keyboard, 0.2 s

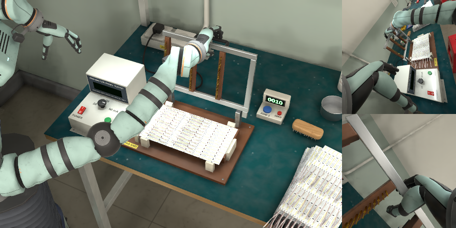R 77 880 1093, 44 76 48, 36 -64 68, 41, tips 13 12 105, 18 66 106, 4 66 105. L -367 835 1031, -4 100 -1, -95 -4 -31, 81, tips 13 10 103, 18 -89 104, 3 -90 105. Camera 1120, -4 73 68, 100 6 0

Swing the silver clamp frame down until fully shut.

R> x3 thumb 0 6 0 index 0 -4 0 middle 0 -4 0
